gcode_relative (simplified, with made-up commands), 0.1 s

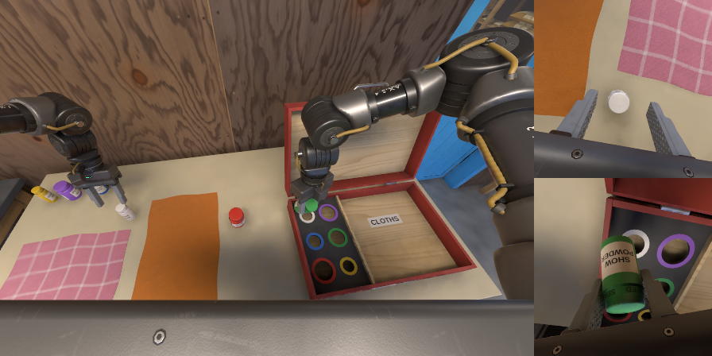R 408 -124 141, -13 -5 -99, 54 -84 -3, 43. L 439 502 112, -37 -6 -93, -16 99 0, 61. Base. Head 0 54. Camera 123 0 674, 59 0 -81, 0 -100 0

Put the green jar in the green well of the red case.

T1 G91 G1 X-9.0 Y-15.8 Z1.3 A-2.5 B3.2 C-0.4 S33.2
